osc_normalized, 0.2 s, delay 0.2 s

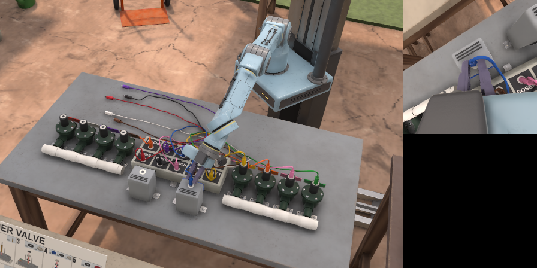R 750 482 131, 65 23 -72, 35 -94 2, 13. Base. Camera 1264 1303 1268, -39 -60 -69, -85 52 3

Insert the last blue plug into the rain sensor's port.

[0.001, -0.001, -0.034, 0.000, 0.000, 0.000, 0.99, 0.000, 0.000, 0.000]
